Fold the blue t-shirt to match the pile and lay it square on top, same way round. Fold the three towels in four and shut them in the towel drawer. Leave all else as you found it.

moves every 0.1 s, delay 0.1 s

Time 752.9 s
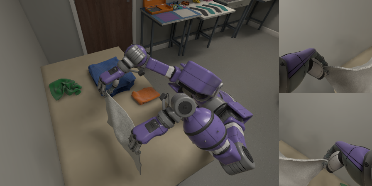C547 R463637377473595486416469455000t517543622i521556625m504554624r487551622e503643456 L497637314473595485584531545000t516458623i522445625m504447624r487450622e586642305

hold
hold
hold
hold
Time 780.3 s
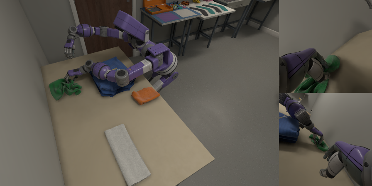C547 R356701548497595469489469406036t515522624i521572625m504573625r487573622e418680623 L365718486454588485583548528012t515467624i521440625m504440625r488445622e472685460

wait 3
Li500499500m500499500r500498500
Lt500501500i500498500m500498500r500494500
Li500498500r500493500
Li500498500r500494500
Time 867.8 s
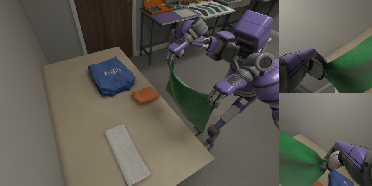C547 R543628423478597488415475454000t519538626i519553626m504547625r488547622e564631502 L578628359478597488585525546000t516458623i521443625m504442625r488448622e657637343

R500535501501500497500 L502535498502500498500
R500536501502500497500 L502536498502500498500
R500536501502500497500 L501537499501500497500
R500536501502500497500 L500536499501500497500
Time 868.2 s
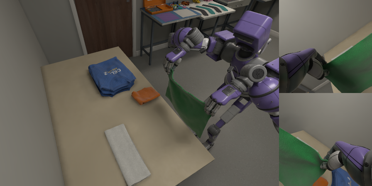C547 R543643424482598490414480454000t519537626i519553626m504547625r488547622e563639505 L579643358482598491586520547000t516458623i521443625m504442625r488448622e661645341

R499536501502500497500 L500536499501500497500
R499535500501500497500 L500535499502500497500
R499536499501500497500e501516507 L499536499502500497500
R496536498502500497500e501514505 L496535498502500497500e507512500
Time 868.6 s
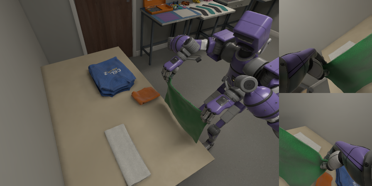C547 R543658425486599493413484453000t519537626i519553626m504547625r488547622e563647508 L579658358486599492587516547000t516458623i521443625m504443625r488448622e665652341

R489532494502500498500 L489531494501500497500e500513502
R482529490501500498500 L482529490501500498500e493515505
R477525487501500498500e501516489 L477526488501500498500
R475522487501500498500 L476523487501500498500
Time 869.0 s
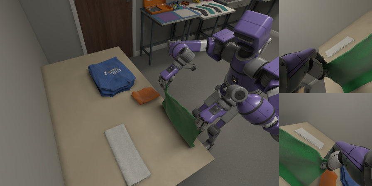C547 R539672422490599495413489453000t519537626i519553626m504547625r488547622e564652508 L575672356490599494587511547000t516458623i521443625m504443625r488448622e664658342

R476522487501500498500 L476522487
R476524487 L476524487501500499500
R477525487 L476524487
R477525488500500500500 L477525487
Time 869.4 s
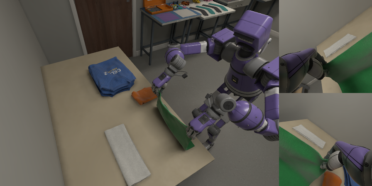C547 R531680418493600496412492453000t519537626i519553626m504547625r488547622e564657502 L567680351492600496588509547000t516458623i521443625m504443625r488448622e659662345

R477525488 L477525487500500500500
R477525487500500500500 L477525487
R476524487500500500500 L476524487500500499500
R476523487 L476523487
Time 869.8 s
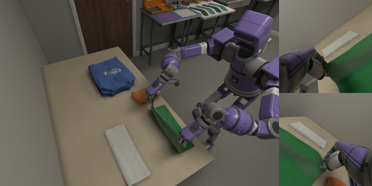C547 R520691412494600497412493453000t519537626i519553626m504547625r488547622e565661497 L556692345494600497588507547000t516458623i521443625m504443625r488448622e653665348

R475522486500500500500 L475521487
R474521486 L474520486
R474519485 L473519485
R473518485 L473518485
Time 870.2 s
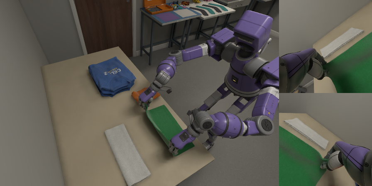C547 R510701407495600497412494453000t519537626i519553626m504547625r488547622e566663487 L546701340495600497588506547000t516458623i521443625m504443625r488448622e644666354

R476514486e506493469 L476515487
R480512489e506490471 L479511489
R484507491 L484508492
R488504494 L488504494
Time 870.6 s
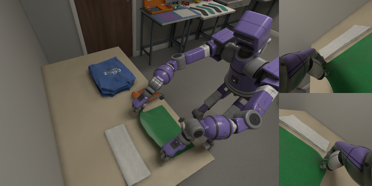C547 R500708401495600497412494453000t519538626i519553626m504547625r488547622e569661475 L536708334495600497588506547000t516458623i521443625m504443625r488448622e634665362

R494502497 L494503497
hold
hold
hold
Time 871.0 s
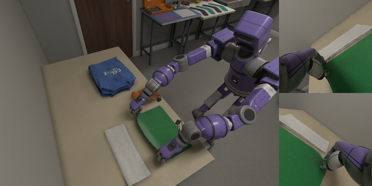C547 R497709400494600497412493453000t519538626i519553626m504547625r488547622e571659469 L533709333494600497588507547000t516458623i521443625m504443625r488448622e629663366

hold
hold
hold
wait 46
R501496501499500501500 L501496501500500501500
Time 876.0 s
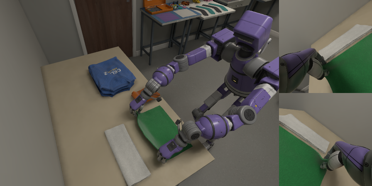C547 R497709400494600497412493453000t519538626i519553626m504547625r488547622e571659469 L533709333494600497588507547000t516458623i521443625m504443625r488448622e629663366

R502491502499500502500 L503491502499500502500
R504486505498500503500 L506485503498500503500
R508481506498500504500 L508481505498500504500e519502482
R512479509497501506500 L513478508497500506500
